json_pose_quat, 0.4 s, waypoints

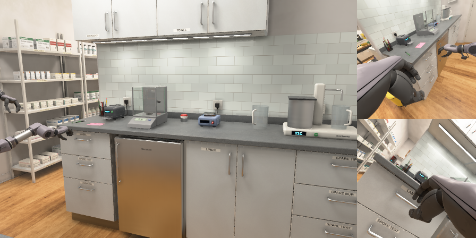R 632 -180 853, 63 14 -76, 75 16 65, 24, tips 15 27 125, 22 67 125, 5 67 125, -13 67 122, -32 68 110. L 460 202 1041, -9 -35 -93, -91 40 -6, 28, tips 15 -25 124, 22 -68 125, 5 -68 125, -13 -69 122, -33 -69 109. Base. Camera -516 -1904 1328, 83 53 -18, 54 -84 -1
{"right": {"position": [0.632, -0.180, 0.853], "rotation": [0.215, 0.589, 0.731, 0.268], "gripper": 0.024, "thumb": [0.015, 0.027, 0.125], "index": [0.022, 0.067, 0.125], "middle": [0.005, 0.067, 0.125], "ring": [-0.013, 0.067, 0.122], "little": [-0.032, 0.068, 0.110]}, "left": {"position": [0.460, 0.202, 1.041], "rotation": [0.135, 0.533, -0.826, 0.126], "gripper": 0.028, "thumb": [0.015, -0.025, 0.124], "index": [0.022, -0.068, 0.125], "middle": [0.005, -0.068, 0.125], "ring": [-0.013, -0.069, 0.122], "little": [-0.033, -0.069, 0.109]}, "base": [0.000, 0.000, 0.000]}

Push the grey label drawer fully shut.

{"done": true}
